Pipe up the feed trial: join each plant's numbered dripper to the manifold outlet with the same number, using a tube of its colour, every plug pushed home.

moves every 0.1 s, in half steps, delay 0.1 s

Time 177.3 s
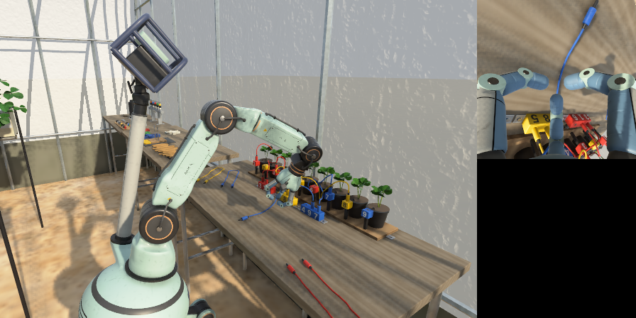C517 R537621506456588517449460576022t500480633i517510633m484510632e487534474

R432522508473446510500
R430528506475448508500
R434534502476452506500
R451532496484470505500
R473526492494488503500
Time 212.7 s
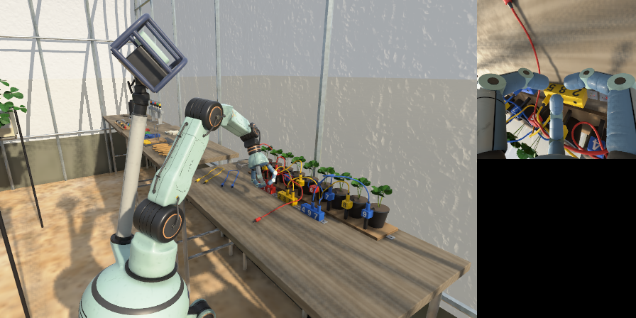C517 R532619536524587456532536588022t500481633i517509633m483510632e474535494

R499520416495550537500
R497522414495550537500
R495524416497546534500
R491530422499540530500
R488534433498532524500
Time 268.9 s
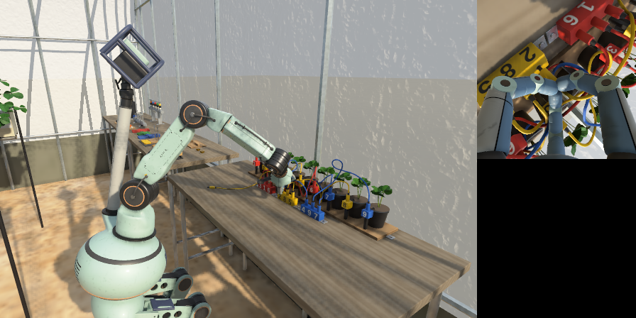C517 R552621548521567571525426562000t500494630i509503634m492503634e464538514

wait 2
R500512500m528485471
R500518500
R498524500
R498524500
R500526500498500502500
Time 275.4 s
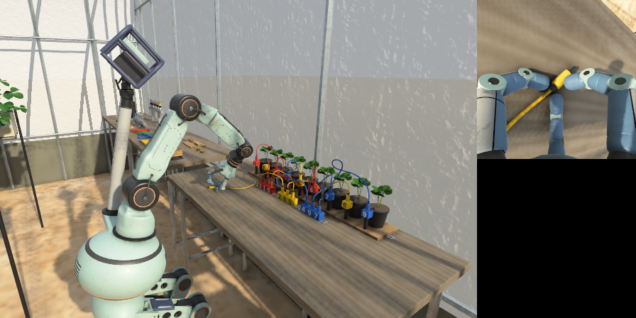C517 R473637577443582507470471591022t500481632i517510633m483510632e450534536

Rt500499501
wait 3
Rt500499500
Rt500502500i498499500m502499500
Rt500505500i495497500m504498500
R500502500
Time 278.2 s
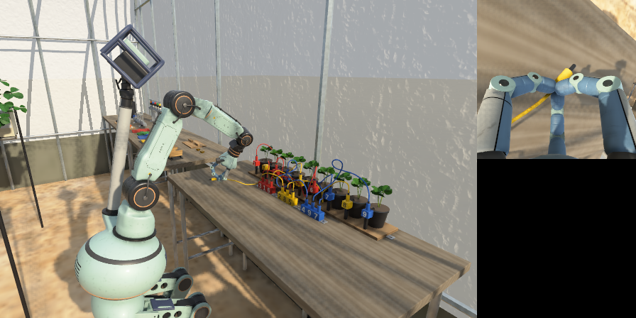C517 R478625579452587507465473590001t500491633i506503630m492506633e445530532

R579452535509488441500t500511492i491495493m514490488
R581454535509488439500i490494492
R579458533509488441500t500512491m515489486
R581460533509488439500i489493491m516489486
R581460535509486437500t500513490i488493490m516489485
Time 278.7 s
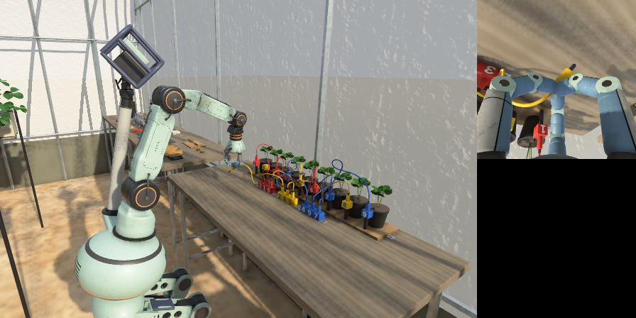C517 R501613588503599512445492583001t500491633i505503630m492507633e436526528

R579460533509488439500m517488484
R583460533509488439500t500514490i487492489
R583462535509488439500t500514489i487492488m518487483
R575472532507488445500t500515489i486491488m519487482
R567482528508490451500t500516488i485491487m520487481
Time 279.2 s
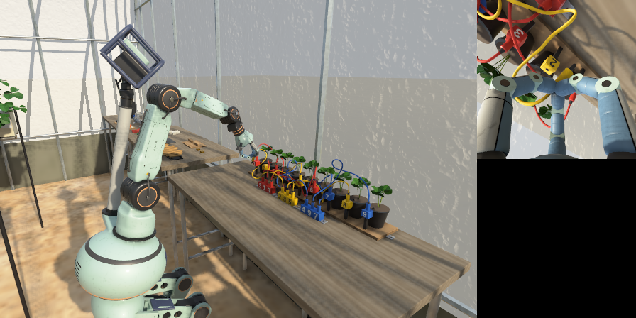C517 R525602597553582521439520577000t500492633i505503630m492507634e432524526

R556498523507492459500t500516487i485491486m520486480
R544512520505492469500t500517487i484490485m521486479
R529522514503494484500t500517486i483490484m522485478
R515528507501498494500t500518485i483489483m522485477
R506518501t500516487i484490485m521485479
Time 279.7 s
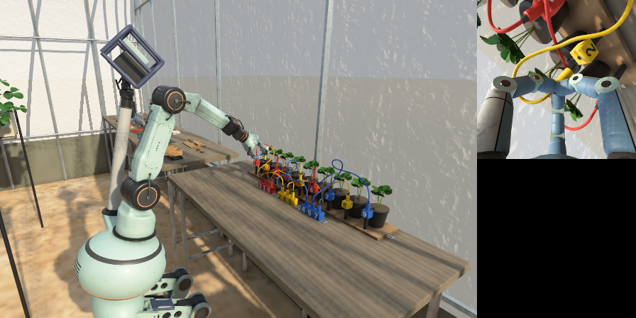C517 R538602603571564528441533573000t500492633i505504630m492507634e436526530

R502506500t500515488i486491487m519486481
hold
hold
R500506498
R498510496502500500500
R500510500
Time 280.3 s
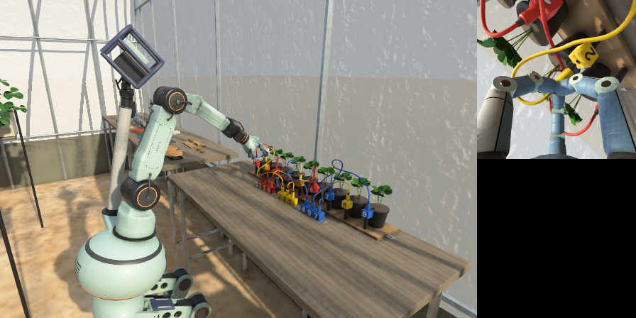C517 R538604603572564529441533574000t500492633i505504630m492507634e437526531

R502506504
R505506506
R505504506
R505504506
R503506506
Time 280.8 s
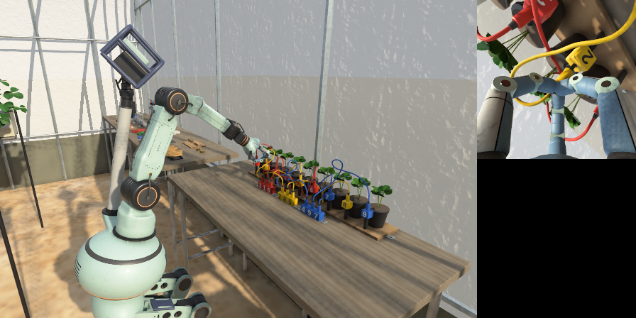C517 R539606604572563529441533574000t500492633i505504630m492507634e438527532

R502506502
R500508500t500516487i484490485m520486479
R500510498t500518485i483489483m522485476
R500510498t500520483i481488480m524484473
R500510500t500520482i480487479m525483472
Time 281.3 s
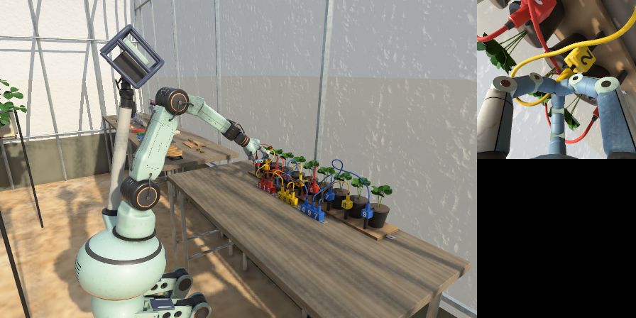C517 R539607604572563529441533574000t500492633i505504630m492507634e439527532

hold
hold
R502514500
R502520500
R502524500
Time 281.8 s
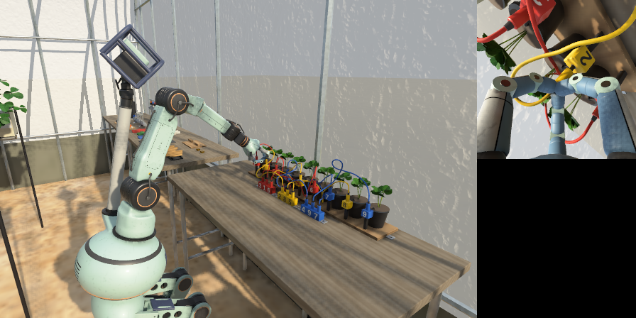C517 R539608604572563529441533574000t500492633i505504630m492507634e439528532

R500526500
R502530500
R502534502
R504536502i481488479
R502536500
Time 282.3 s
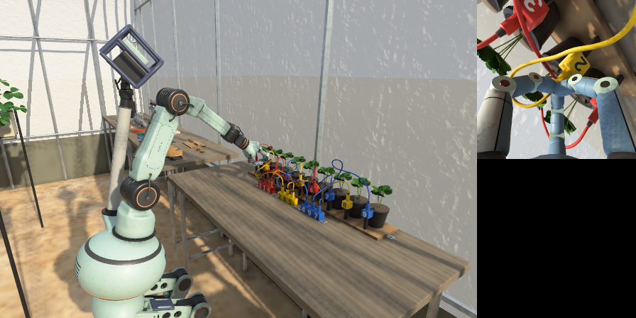C517 R538610604572562530441533574000t500491633i504503630m492506634e440528533

hold
R504534500
R504526500
R504516500
R504504502
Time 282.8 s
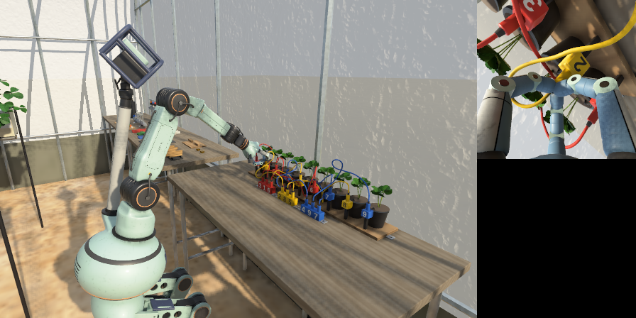C517 R538610604573562530441533574000t500491633i503503630m491506634e440528533

R504496502
hold
R502496500
hold
hold
R502504500t500517485i483489482m523485475
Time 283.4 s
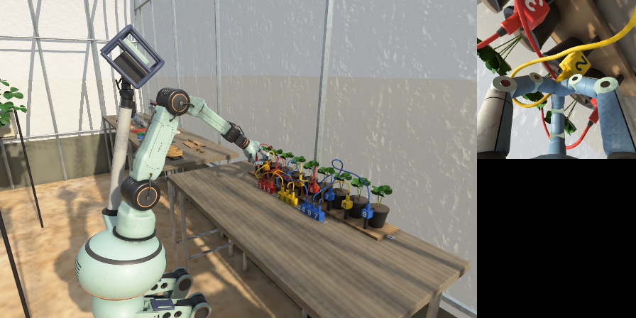C517 R538610604572563529441533574000t500492633i504504630m492507634e439528533

R502508500t500504493i496496492m510492487
R502504500t500490498i512505500m493502496
R500498500t500483501i518509503m486506499
R494482495t500483503m484507500
R483470489500502500500t500490501m489506502
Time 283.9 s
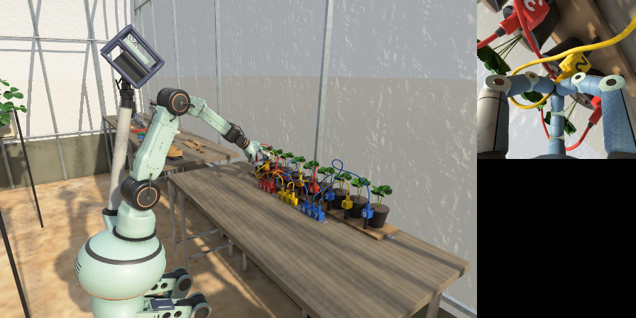C517 R539610604572563529441533574012t500484631i511506629m488508631e439528533

R470462475500506500500m496502501
R460458459500510500500t500500499
R455466440500516500500
R455480426500522500500
R457490417498526500500
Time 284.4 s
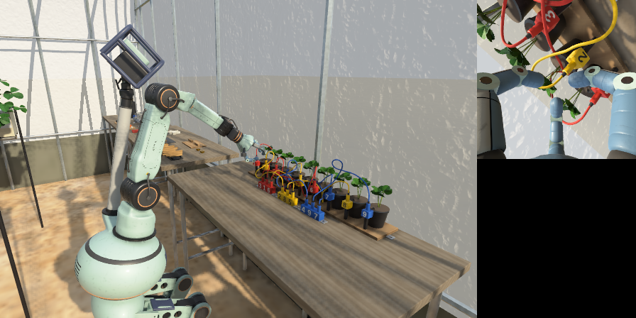C517 R530600595574563524447533578035t500474633i522512633m478513633e430523524

R461496415498528500500
R462498413498530502500
R462500413500530502500
R461500415500528500500
R463500415498528500500
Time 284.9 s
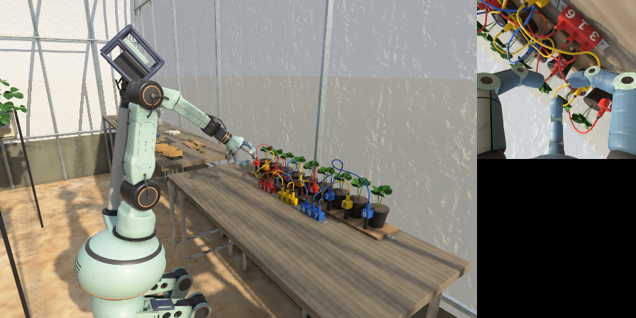C517 R519599571578563505468533589035t500475633i522512633m478513633e418519512

R468500427498526502500
R477502446498520502500
R487502469498512500500
hold
hold
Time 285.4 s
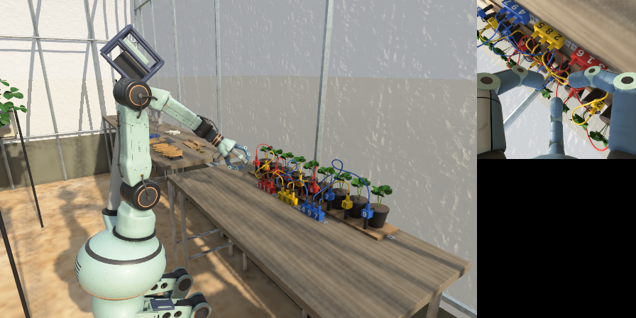C517 R511599554577563489486533593035t500475633i522512633m478513633e411519504

hold
hold
hold
hold
hold
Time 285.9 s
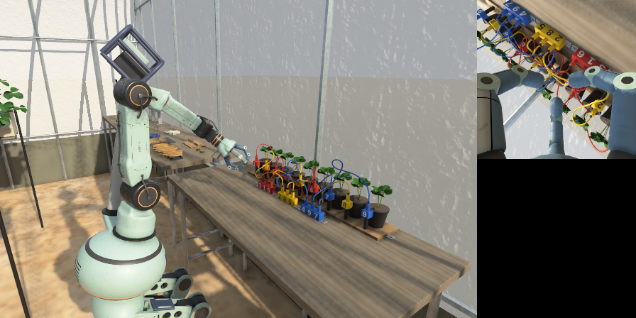C517 R511599554577563489486533593035t500475633i522512633m478513633e411519505

hold
hold
hold
hold
hold
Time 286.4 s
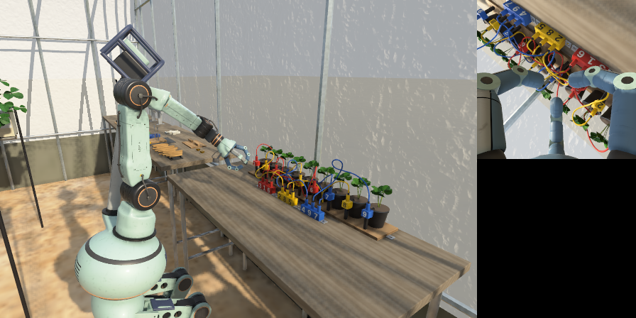C517 R511599554577563489486533593035t500475633i522512633m478513633e411519505

done
